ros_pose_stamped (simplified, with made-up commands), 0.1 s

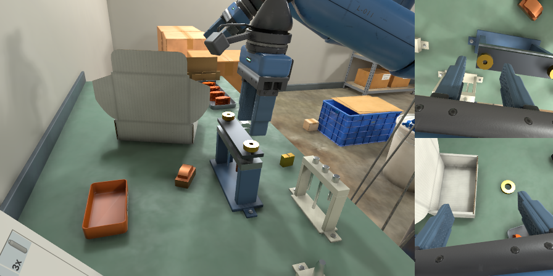R 608 -298 267, 72 -7 -69, 8 -98 17, 94. L 547 115 198, 6 1 -100, 20 -98 0, 51. Base. Camera 646 540 399, -4 -87 -49, -100 3 3
right_pose: {position: {x: 0.6076, y: -0.2983, z: 0.2670}, orientation: {x: 0.917, y: 0.071, z: 0.387, w: 0.065}}
right_gripper: {position: 0.0940}
left_pose: {position: {x: 0.5474, y: 0.1152, z: 0.1980}, orientation: {x: -0.995, y: -0.098, z: -0.031, w: 0.003}}
left_gripper: {position: 0.0510}
base: {forward: 0.0000, left: 0.0000, turn_left: 0.000}

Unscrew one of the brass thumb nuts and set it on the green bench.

right_pose: {position: {x: 0.6078, y: -0.2983, z: 0.2670}, orientation: {x: 0.917, y: 0.071, z: 0.387, w: 0.065}}
left_pose: {position: {x: 0.5437, y: 0.1110, z: 0.1886}, orientation: {x: -0.996, y: -0.094, z: -0.003, w: 0.001}}
